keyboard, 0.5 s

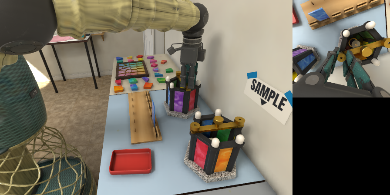R 151 304 585, 0 100 0, 47 0 88, 22. Camera 480, -3 53 85, 100 5 0

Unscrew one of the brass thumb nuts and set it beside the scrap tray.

> q57 x9
